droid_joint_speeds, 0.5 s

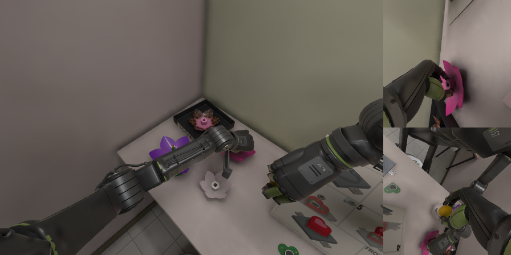R joints 82 69 -77 136 108 -70 -74, 305 -167 1020, 39 7 -92, -63 75 -21, 28, tips 15 26 124, 24 68 125, 6 69 125, -10 43 56, -22 41 51. L joints 42 -1 -59 67 27 -46 -34, 552 -121 804, 51 9 -86, -18 98 0, 12, tips 15 -26 125, 15 -63 126, 6 -44 73, -10 -40 65, -21 -40 59. Torso joints 452. Base. Head 7 49. Camera 101 7 1418, 65 8 -75, 12 -99 0

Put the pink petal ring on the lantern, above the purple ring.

[0.00, 0.00, 0.00, 0.00, 0.00, 0.00, 0.00, 0.86, 0.000, 0.000, 0.000, 0.000, 0.000, 0.000, 0.000, 0.000, 0.000, 0.000, 0.000, 0.000, 0.000, 0.000, 0.000, 0.09, 0.04, 0.05, 0.24, 0.03, -0.27, 0.07, 1.00, 0.003, -0.014, -0.003, 0.003, 0.011, -0.004, 0.000, -0.001, -0.008, 0.000, 0.001, -0.008, 0.001, -0.002, -0.005, 0.000, 0.000, 0.000, 0.000, 0.00, 0.00]
